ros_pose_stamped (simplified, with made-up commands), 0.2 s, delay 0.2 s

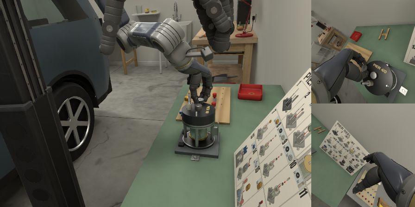R 369 -394 1247, 0 0 -100, 100 0 0, 96, tips 15 -12 123, 21 106 124, 4 106 125, -13 107 122, -28 104 102. L 449 21 993, 0 0 -100, -68 -74 0, 17, tips 15 -30 124, 24 -62 125, 6 -62 125, -10 -40 64, -21 -39 57. Base. Camera 387 -644 1288, -11 90 -42, 99 8 -8
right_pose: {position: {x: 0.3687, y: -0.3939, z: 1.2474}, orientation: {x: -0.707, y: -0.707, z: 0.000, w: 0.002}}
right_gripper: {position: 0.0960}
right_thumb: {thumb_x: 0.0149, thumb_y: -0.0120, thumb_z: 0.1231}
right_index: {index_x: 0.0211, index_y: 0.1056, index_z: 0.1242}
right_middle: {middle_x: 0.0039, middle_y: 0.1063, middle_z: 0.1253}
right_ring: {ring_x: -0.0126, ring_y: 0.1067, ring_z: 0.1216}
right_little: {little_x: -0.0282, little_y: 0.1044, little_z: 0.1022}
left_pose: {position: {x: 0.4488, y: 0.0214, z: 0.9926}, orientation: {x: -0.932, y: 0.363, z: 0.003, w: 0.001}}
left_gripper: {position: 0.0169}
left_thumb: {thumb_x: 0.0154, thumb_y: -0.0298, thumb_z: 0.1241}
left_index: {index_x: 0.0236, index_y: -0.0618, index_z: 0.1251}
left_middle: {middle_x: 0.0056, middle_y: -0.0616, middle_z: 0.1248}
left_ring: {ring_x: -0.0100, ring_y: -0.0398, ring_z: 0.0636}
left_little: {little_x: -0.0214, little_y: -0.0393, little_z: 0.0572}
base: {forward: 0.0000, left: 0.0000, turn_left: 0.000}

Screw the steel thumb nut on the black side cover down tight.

right_pose: {position: {x: 0.3686, y: -0.3928, z: 1.2479}, orientation: {x: -0.707, y: -0.707, z: 0.000, w: 0.002}}
left_pose: {position: {x: 0.4490, y: 0.0228, z: 0.9926}, orientation: {x: -0.811, y: 0.585, z: 0.001, w: 0.000}}
left_gripper: {position: 0.0011}
left_thumb: {thumb_x: 0.0167, thumb_y: -0.0499, thumb_z: 0.1181}
left_index: {index_x: 0.0225, index_y: -0.0528, index_z: 0.1226}
left_middle: {middle_x: 0.0058, middle_y: -0.0526, middle_z: 0.1217}
left_ring: {ring_x: -0.0099, ring_y: -0.0403, ring_z: 0.0588}
left_little: {little_x: -0.0206, little_y: -0.0399, little_z: 0.0543}
